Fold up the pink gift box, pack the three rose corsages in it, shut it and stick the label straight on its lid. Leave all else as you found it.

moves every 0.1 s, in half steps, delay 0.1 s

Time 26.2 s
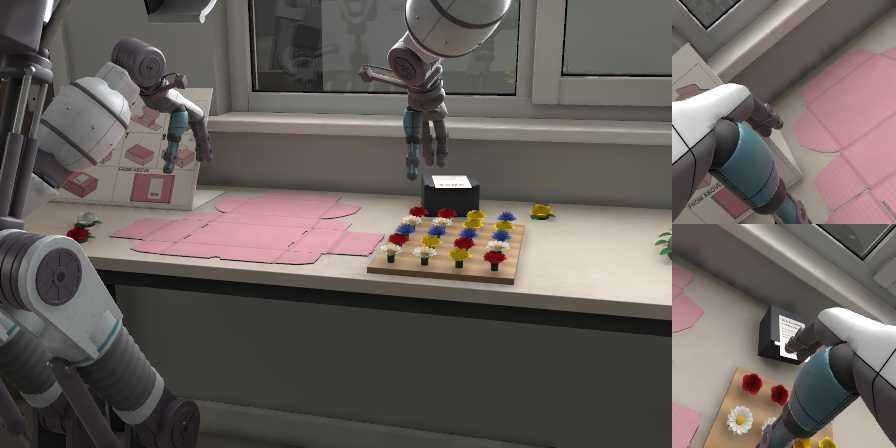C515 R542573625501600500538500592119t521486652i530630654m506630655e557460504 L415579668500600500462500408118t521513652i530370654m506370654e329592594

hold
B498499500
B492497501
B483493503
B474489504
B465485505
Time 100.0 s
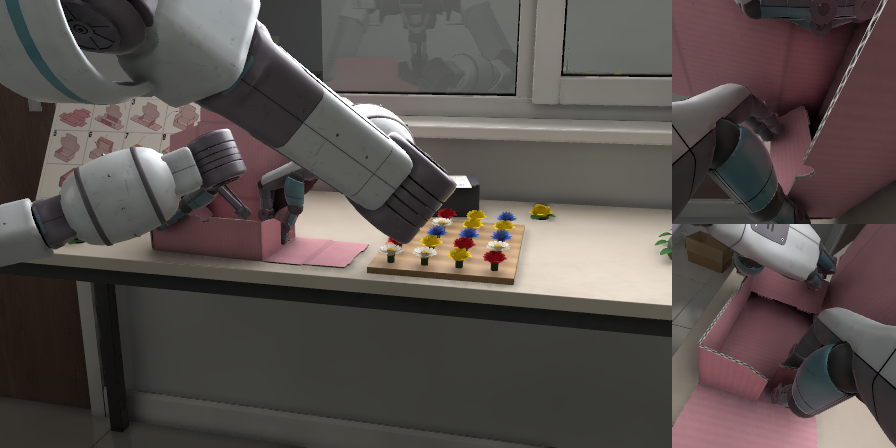C515 R470603610489598483411498546000t524549653i529566656m506565652e521556502 L420592614430563533474520406106t520506652i529379654m506379655e348585533

hold
R502510507498500501500 Lt507495502
L501506504
Lt504497501i501503501
hold
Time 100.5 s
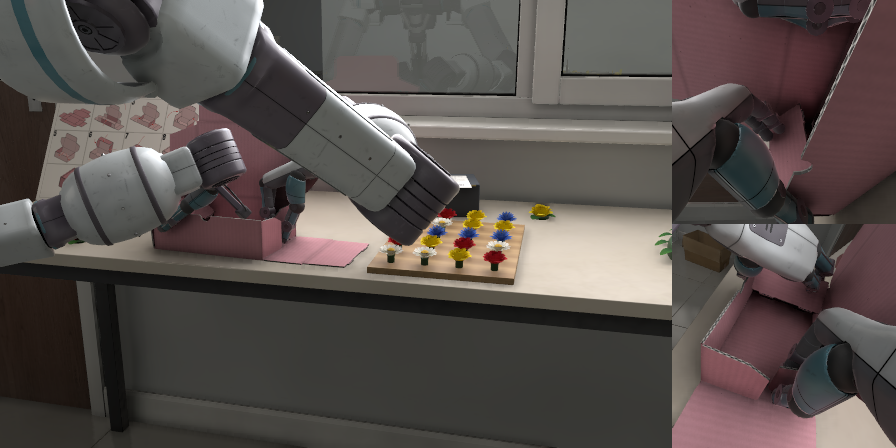C515 R471602611489598485411497546000t523548653i529566656m506566653e522556501 L421592614430564533473520406104t524504654i530379655m506379655e348585533

Lt502497500
R497524495494498500500 L499508502499496502500
R497548489487496501500 L498512499499494502500t501498501
R496564482484496500500 L501516498497494503500t501499501
R498566483484496498500 L506518500491498502500t500499501
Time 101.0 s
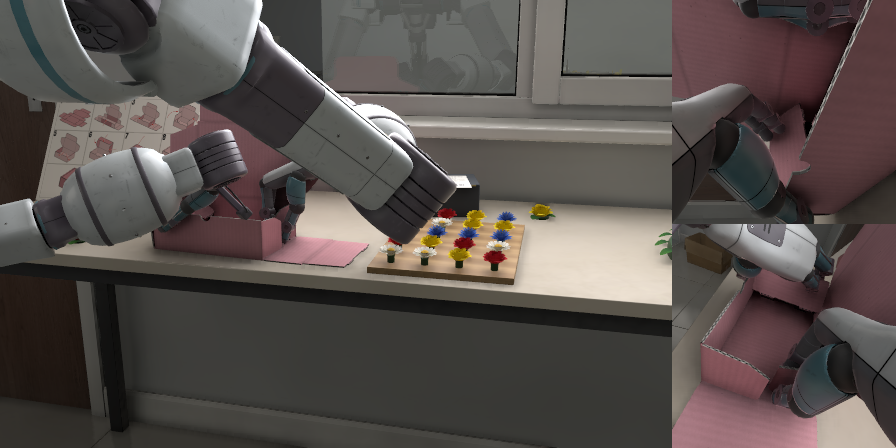C515 R471602611488598482411497546000t522549653i529566656m506565652e521556503 L421593614429563533474520405104t524503654i530378655m506379655e348585533

R498566483 L512522503483502495500
L509522505477506486500t499500500
L507518506475510479500t500500499
L500516506478508480500t500500499i500501500
L497516510482504481500t499501499i499498499m501501500
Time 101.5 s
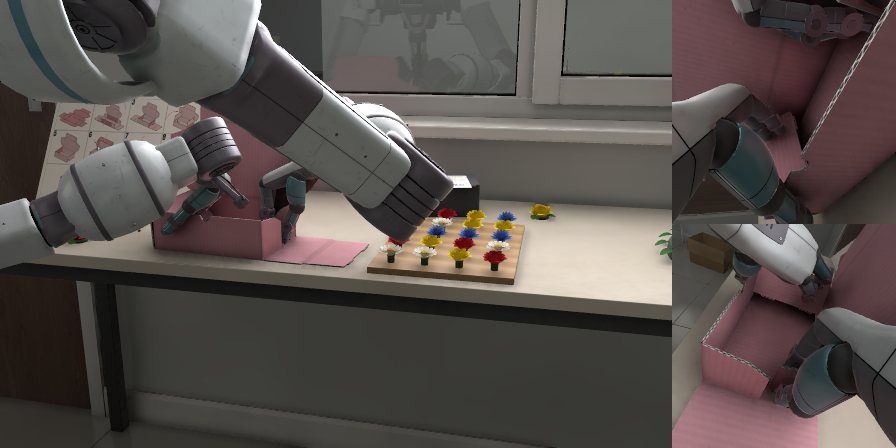C515 R471602611489598482411498545000t522549653i529566656m506566652e521556503 L424595613438573528469510405102t523503654i531382655m505378654e348586531

L494516509482504483500
L494514509484504483500m501502500
L491514510484504483500t499500500
L491512510486504482500t498500500
L489512511486504482500e479504492
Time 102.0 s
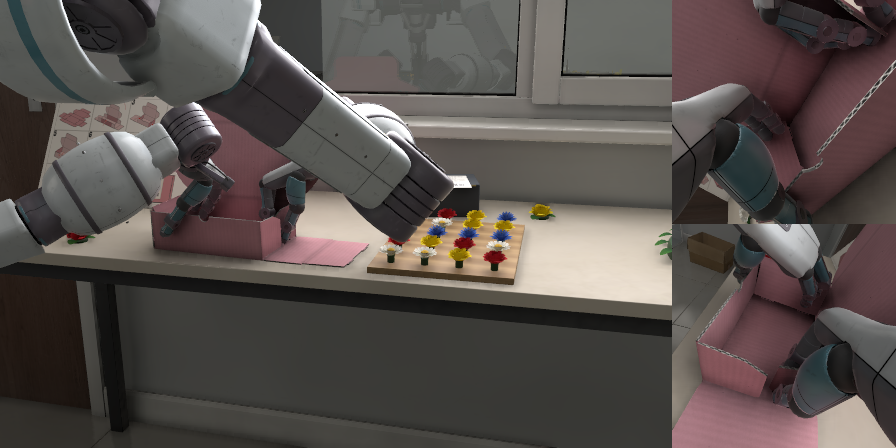C515 R471602611489598482411498545000t522549653i529566656m506566652e521556503 L423597613451584522465504406105t522506653i530380654m506379654e346588528

L487514511487504480500m500501501e475504491
L484514512484504475500t499499501
L480516513481506470500t499498501
L475514516482508468500m499500501
L473512516484506473500m498500501
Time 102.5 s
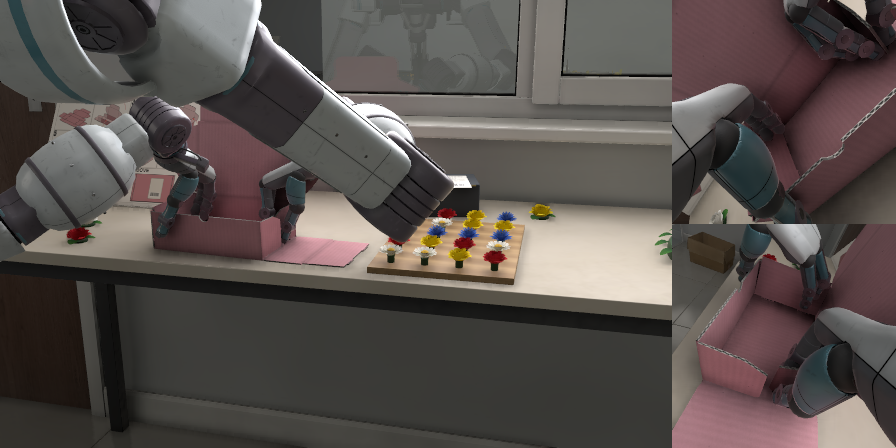C515 R471602610489598482411498545000t522549653i529566656m506566652e521556503 L422598613471595516459503409107t521507653i530379654m508379654e339590525

L482512514490502485500t500497500
Lt500497500
Lt500497500m496501501
Lm495501501
L491512510494498500500
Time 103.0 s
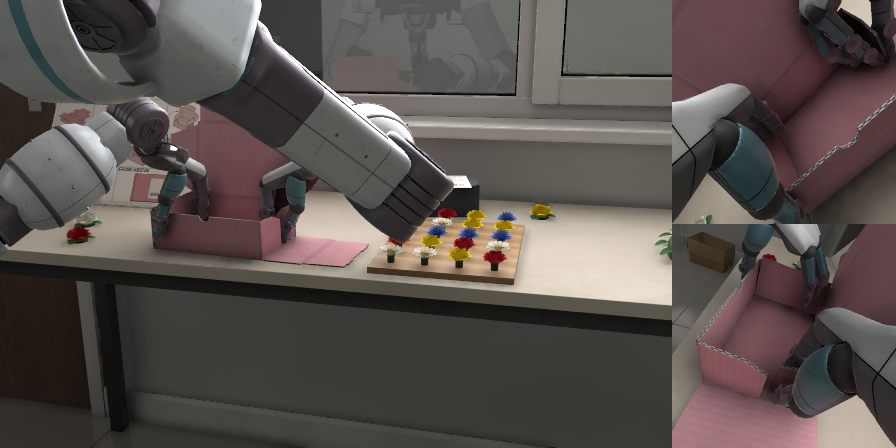C515 R471602610489598482411498545000t522549653i529566656m506566652e521556503 L420598614482597513455504411104t521504653i530379654m508379654e335591522

L488510515494506500500m495500501
L485510519494512498500t499500500
L482510520494516498500
L480512522494520498500m495499500
L476510520492526498500t499499501m495498500
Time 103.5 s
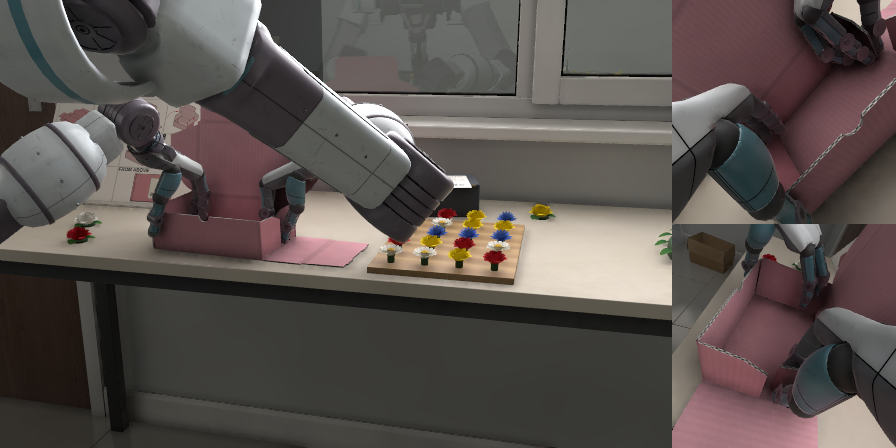C515 R471602610489598482411498545000t522549653i529566656m506566652e521556503 L419598615484598513445503417104t522505653i530379654m506381655e331590523

L472510519491532495500
L470510521491536495500m497498500
L473510522493530496500
L485510519495516497500
L493508512
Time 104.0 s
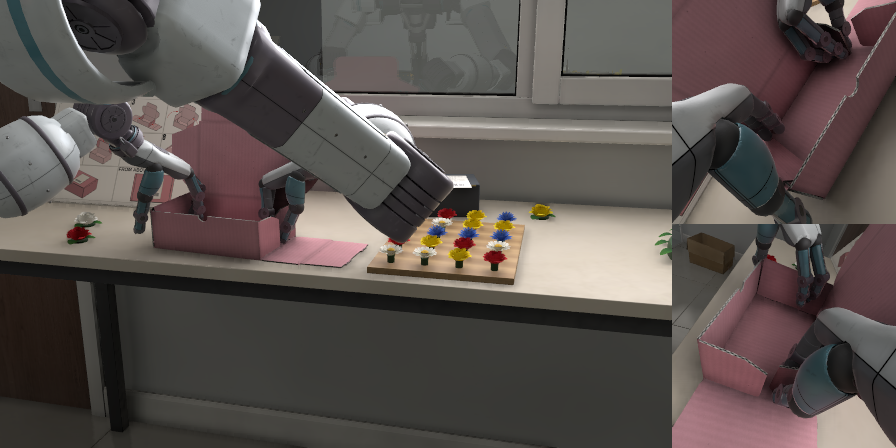C515 R471602610488598482411498546000t522549653i529567656m506566652e521556503 L414598617492599513423502436105t521504654i530379654m505378655e319585526

Lt500501499
Lm498501500
L495508511496502501500t500500499i500504500m500502500
L489508518494518498500t500496500i500506500m501505500
L486508523492530498500t500495500i500506500
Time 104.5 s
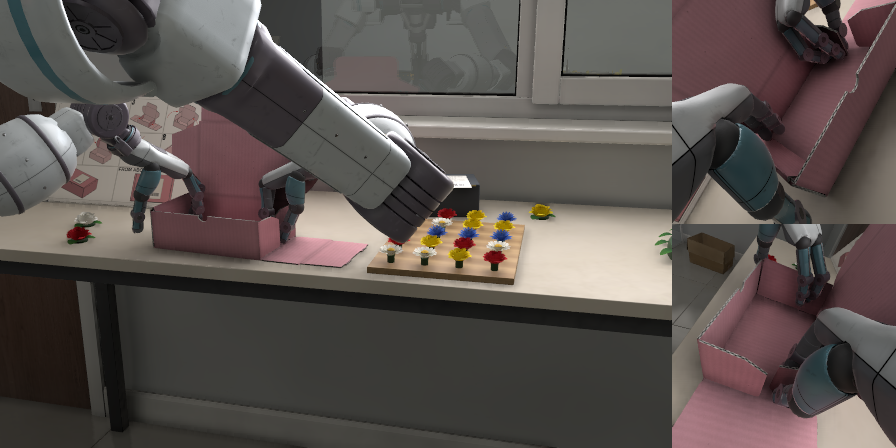C515 R471602610489598482411498545000t522549653i529567656m506566652e521556503 L413598618493599512421502439103t521504653i530382654m506378654e318584527

L484508529490536497500t500494500i500506500m500499500
L488508530490538497500t500495500i500506500
L492508531490538497500t500495500i500506500
L494508529490538497500t500495500i500506500
L496506530490540499500t500495500i500506500
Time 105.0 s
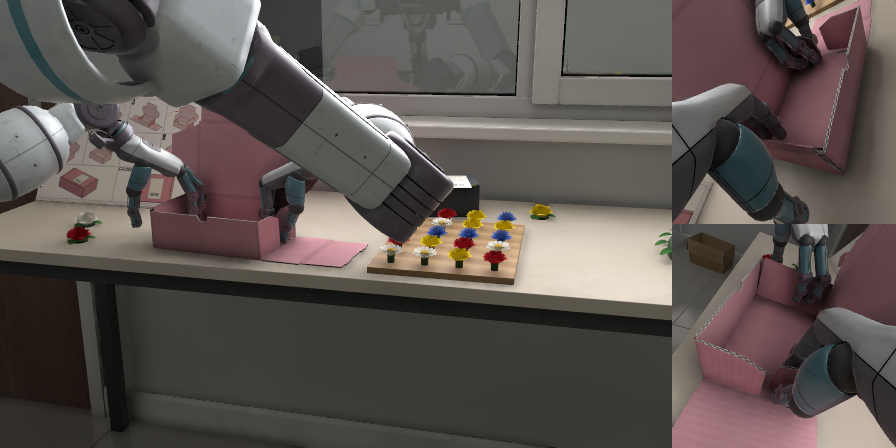C515 R471602610489598482411498546000t522549653i529567656m506566652e521556503 L411598623499600507404501472090t521495653i530392654m507377654e315576536

L498506531490540499500t500495500i500506500
L501506529492540500500t500496500i500501500
L501506527492538500500t500496500
L501504527494538500500t500496500
L503504526498540501500t500496500
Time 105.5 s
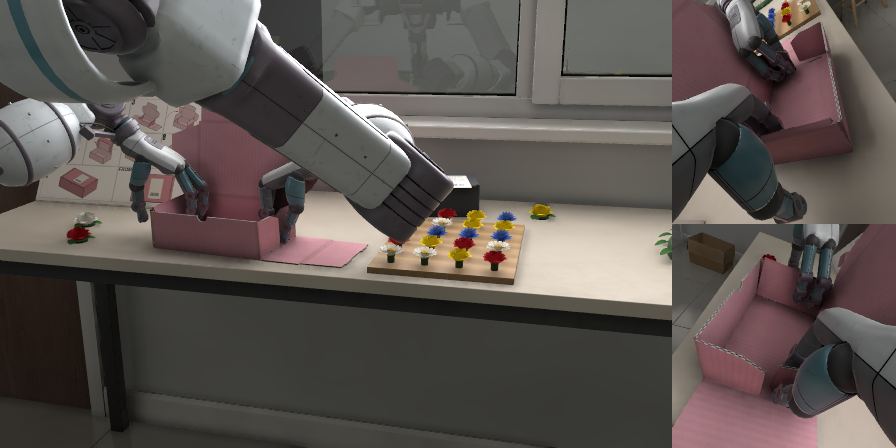C515 R471602610489598482411498545000t522549653i529567656m506566652e521556503 L410598629501600502400501507083t521489653i530393654m506378654e321568547

L506506524499540502500t500496500
L507506520498534501500t500496500i499501500
L507506514498518501500
L506506508t500497500
L507506504
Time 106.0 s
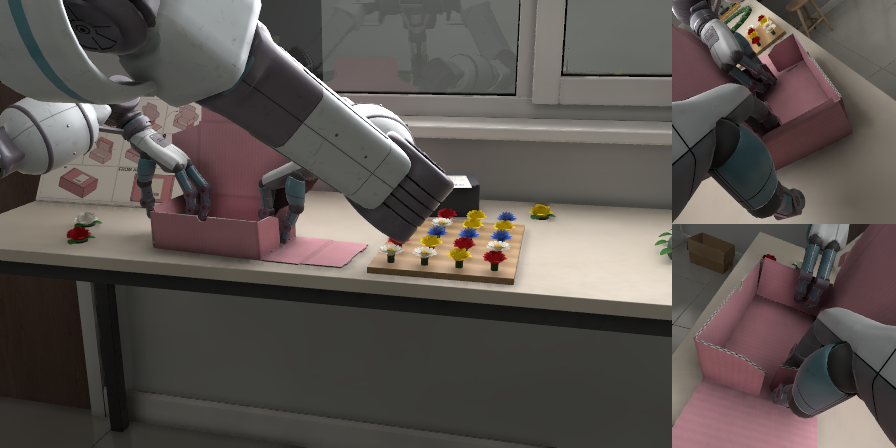C515 R471602610489598482411498545000t522549653i529567656m506566652e521556503 L412598631501600501404501529079t521484653i530391654m506378654e327562553

L507508504t500498500
L508510502t500498500
L507514504
L507514504
L507514504t500498500
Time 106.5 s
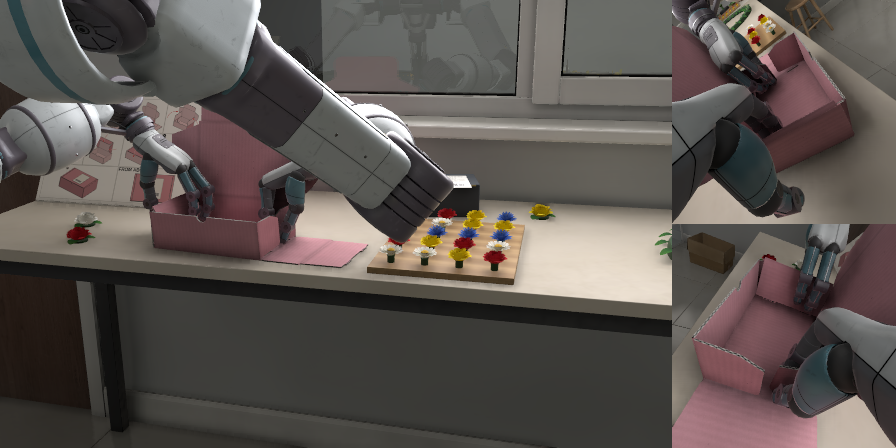C515 R471602610489598482411498545000t522549653i529567656m506566652e521556503 L413599631501600501404501529076t522482653i529392654m506378654e328563553

L507514504
L507516504
L507514504
L507514504t500499500
L507514504
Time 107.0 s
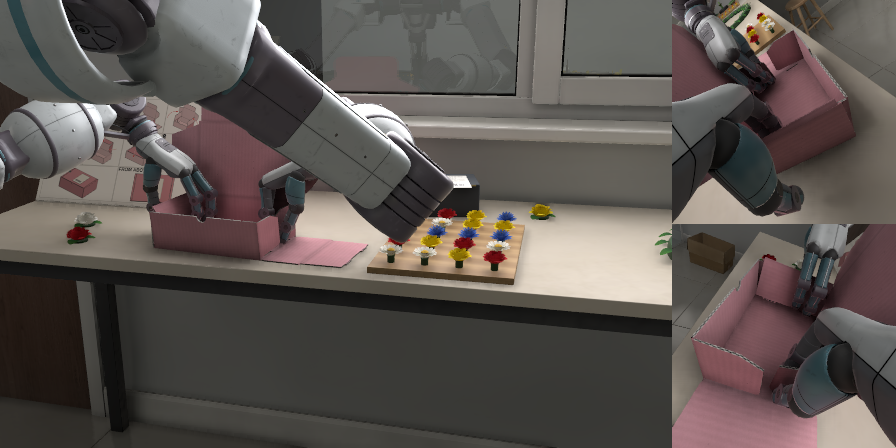C515 R471602610489598482411498545000t522549653i529567656m506566652e521556503 L415601630501600501404501529074t522480653i529392654m506378654e329563553

L507514504
L507514504
L507514504t500499500
L507514504t500502500i500503500m500501500
L507512504t500498499i500505500m500503500
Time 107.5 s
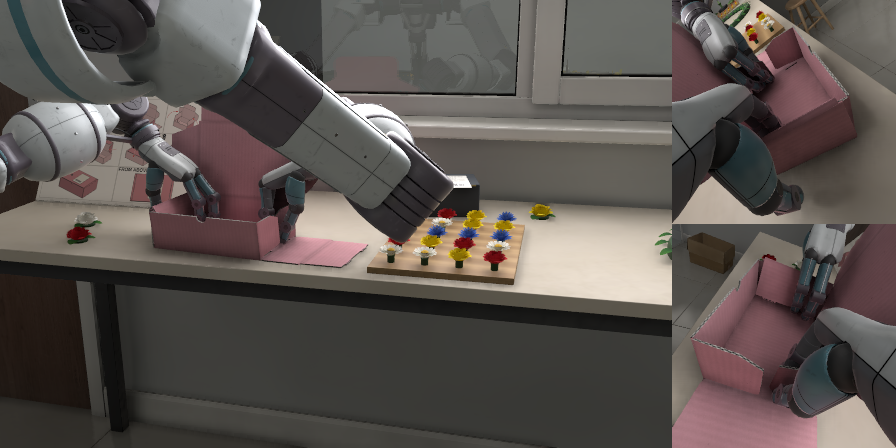C515 R471602610489598482411498545000t522549653i529567656m506566652e521556503 L416602630501600501404501529074t522480653i529392654m506378654e330564553

L507510504
L507510504t500497500i500504501
L507510504501500504500t500497500i500504500m500502500
L507510506502500507500m500502500
Lt500497500i500504500m500503500
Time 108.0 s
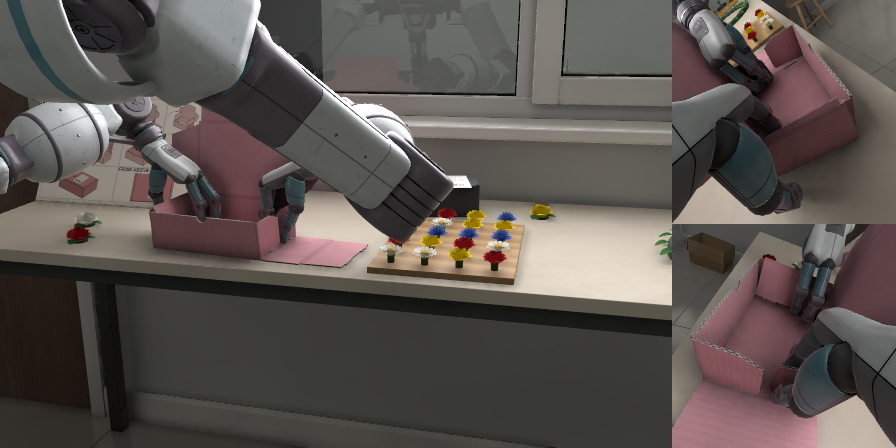C515 R471602610489598482411498545000t522549653i529567656m506566652e521556503 L417603630500600502404499529066t522477653i529397655m506381654e331564553

L500506506498500499500t500496500i500504500m500503500
L498504506494500490500t500495499i500505500m500503500
L496502507493500481500t500494499i500506500m500503500
L494502507492500475500t500494499i500507499m500504500
L494504509491500473500t500495499i500507499
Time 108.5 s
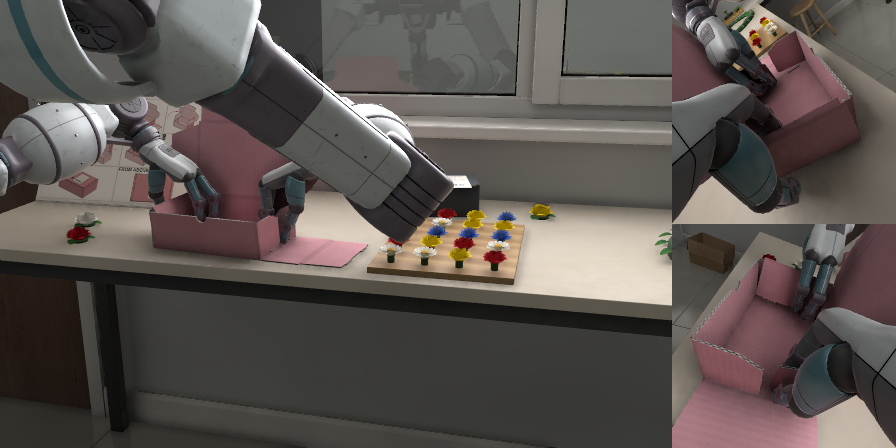C515 R471602610489598482411498545000t522549653i529567656m506566652e521556503 L417602630510600498405510529054t522469652i530402654m506386654e330566551

L494506509491500473500t500495499i500507499m500504500
L495504509491500473500t500495500i500507500m500504500
L496506507493500480500t500494500i500507500m500504500
L498506506495502486500t500494499i500508499m500504500
Lt500493499i500510499m500505500
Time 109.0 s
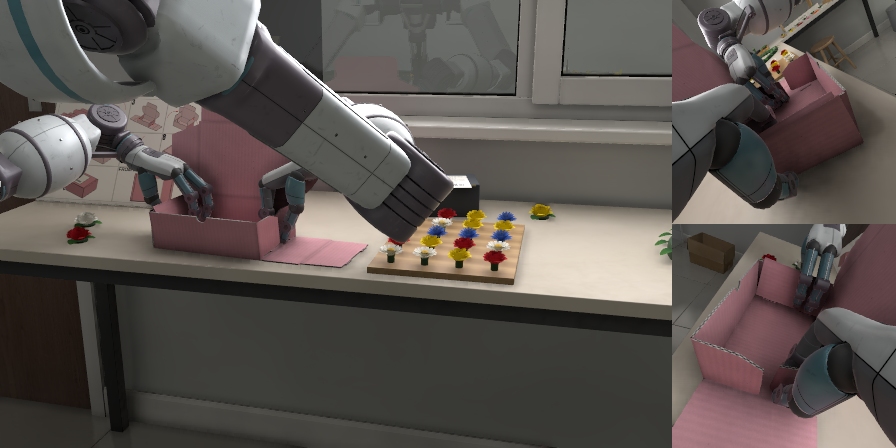C515 R471602610489598482411498545000t522549653i529567656m506566652e521556503 L416602630529595493409530528042t522462651i530407654m506392654e330569549

L503508505500500508500t500493499i500510499m500505500
L505510503506500522500t500493499i500510499m500505500
L507510504510500534500t501493498i500511498m500505499
L507516504510500534500t501493498i500511498m500505499
L507518504508500531500t501493498i500511498m500505499
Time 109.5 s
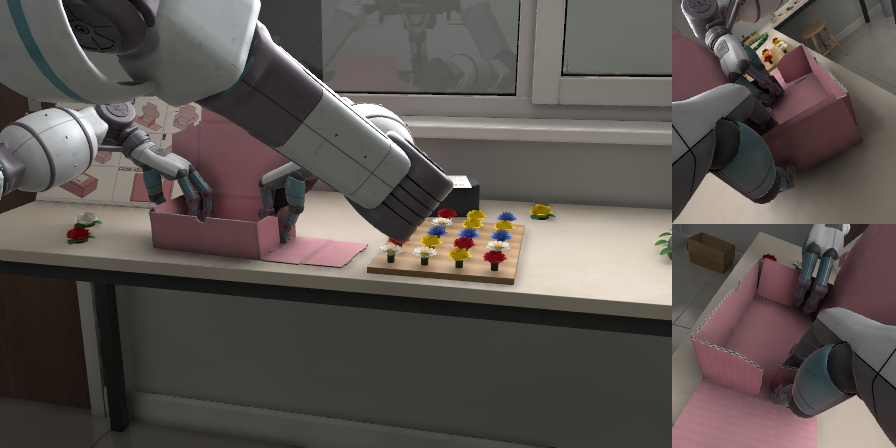C515 R471602610489598482411498545000t522549653i529567656m506566652e521556503 L417602630513599497405513529024t523453649i530415653m506400654e330566551

L505518503507500527500t500492498i500510498m500504500
L503518503505500520500t500491498i500510498m500503500
L503520505503500511500t501489497i500510498m500503500
L503518505t501488497i500511498m500503500
Lt501487496i500512498m500503500
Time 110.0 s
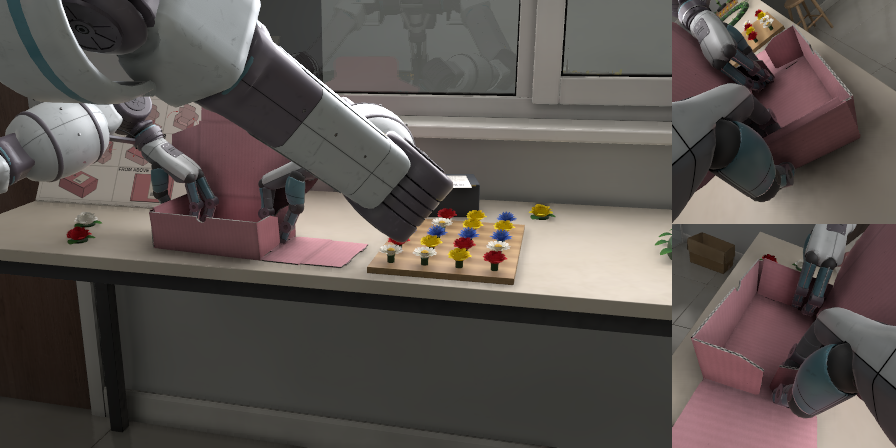C515 R471602610489598482411498545000t522549653i529567656m506566652e521556503 L417603630500600502404500529018t523451650i530418653m506405653e331564553

Lt501486495i500513497m500504499
Lt501484494i499514496m500504499
Lt502483494i499515496
L503516503
L505514503501500504500t502482493i500516496m500502500
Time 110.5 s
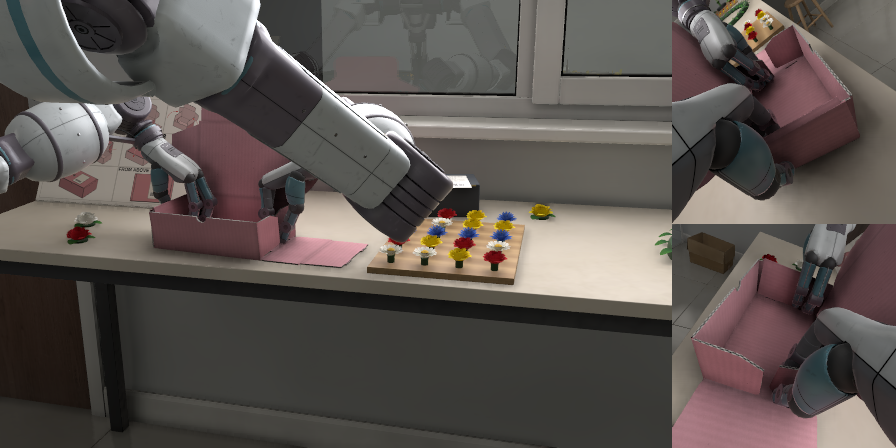C515 R471602610489598482411498545000t522549653i529567656m506566652e521556503 L417603630500600502404500529014t522449650i529419653m506410652e331564553

L505512503498500501500t502480492i500518495m500503500
L503510505494500490500
L500508506493502481500t503478490i500519494m500503499
L498508506492502475500t503477490i500520493
L498506506491500473500
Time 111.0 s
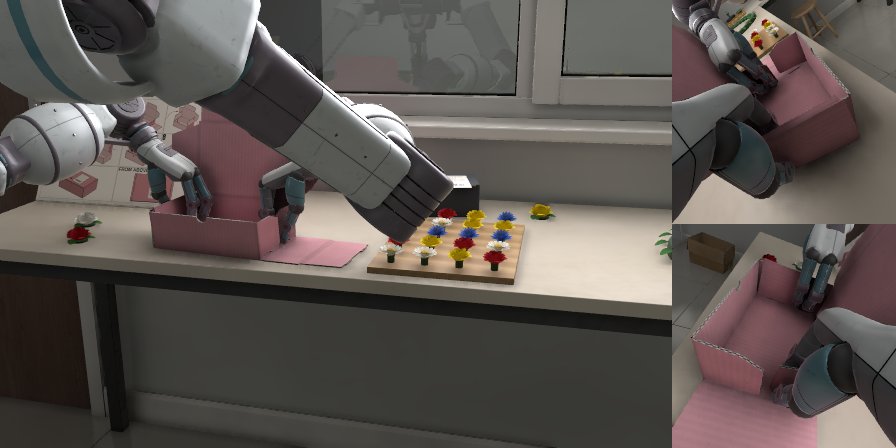C515 R471602610489598482411498546000t522549653i529567656m506566652e521556503 L416603630511599498405511529010t523448650i530419654m506414652e330566551

L498502506491500473500
L501502504492502475500
L501500504493502480500
L503502505495500486500
hold
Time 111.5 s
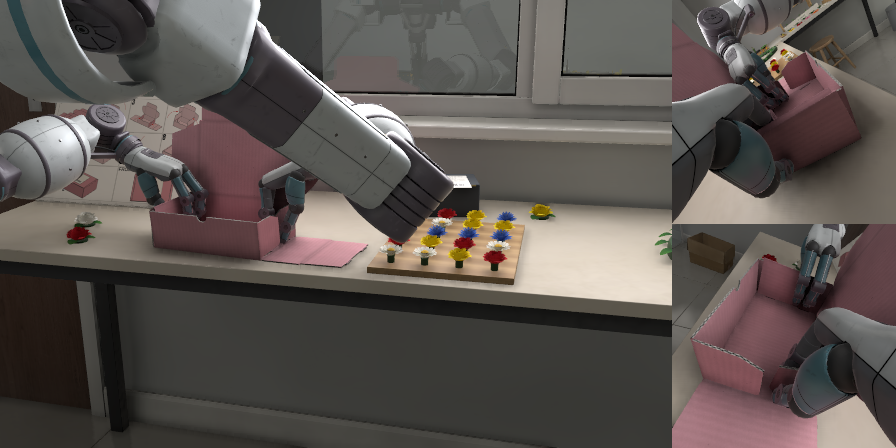C515 R471602610489598482411498545000t522549653i529566656m506566652e521556503 L416603630530595492409531527009t523446649i530419654m506414652e330569548

L505502503499502498500t502481492i499522492m500502500
hold
hold
L509502505500502508500
L511502505504502516500
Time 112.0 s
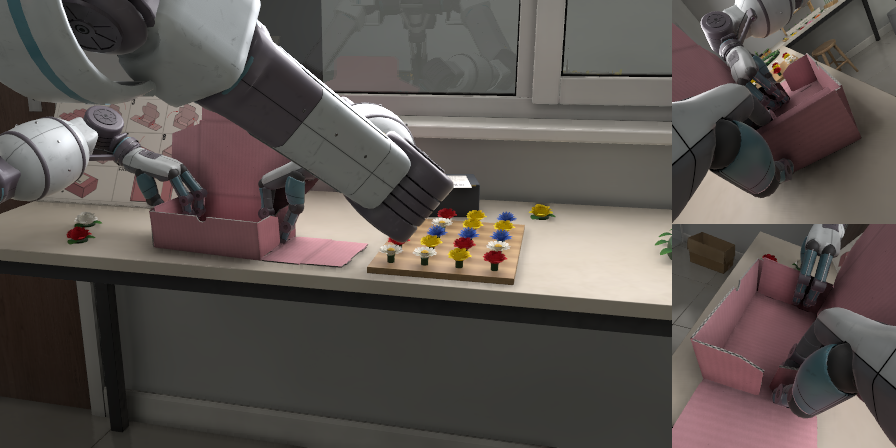C515 R471602610489598482411498545000t522549653i529566656m506566652e521556503 L416603630530595492409531528008t522446649i530419654m506414652e330569548

L511502505507502520500
L511506505506502522500
L511510505506502524500
L514512504507500527500
L514516504508500525500
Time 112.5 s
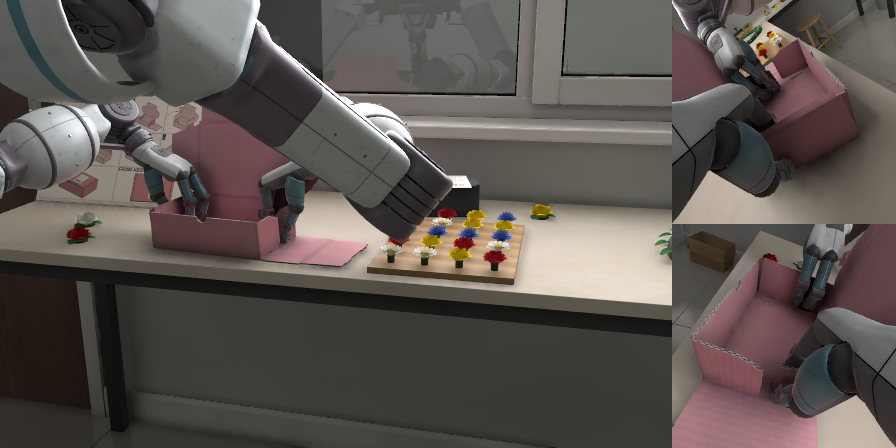C515 R471602610489598482411499545000t522549653i529567656m506566652e521556503 L416603631512599498405512530008t523446650i530420654m506416652e330566551

L512518503507500520500
L509518505503500513500
hold
Li499519494m500499500
hold
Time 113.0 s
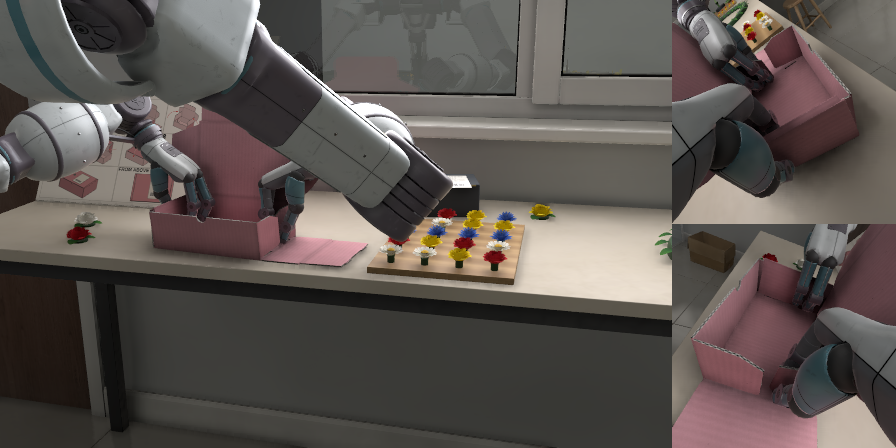C515 R471602610489598482411499545000t522549653i529567656m506566652e521556503 L416603630500600501405500530008t523447650i530421653m506415652e331564553

R500560485t501516494i500487495m500497500 L507520506
R500540485t500505498i500496498m500499500 L507522506
R500518485t500499500i500501500m500501500 L507524506
R501510488 L507526504
R500504494t500499500 L505528503
R500498500t501499500i500500499m500501500
